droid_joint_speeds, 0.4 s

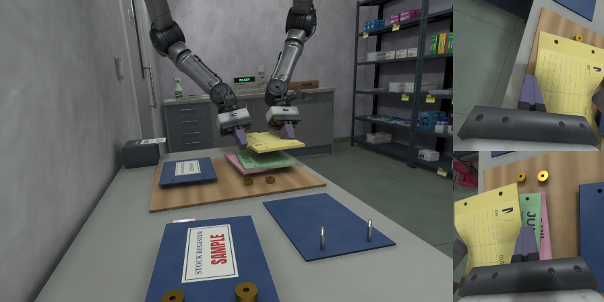R joints -45 -2 -32 90 -68 -20 -118, 77 13 931, 60 23 -76, 23 -97 -12, 0. L joints -52 11 -26 96 -82 -30 -75, 42 163 928, 64 6 -76, 23 -97 12, 0. Torso joints 699. Base. Camera 877 -81 1119, -97 5 -25, 7 99 -7

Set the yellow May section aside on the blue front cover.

[-0.01, 0.01, -0.02, 0.03, 0.03, -0.02, -0.03, 1.00, -0.01, 0.01, 0.00, 0.03, 0.03, 0.00, -0.03, 0.99, 0.000, 0.000, 0.000, 0.000]
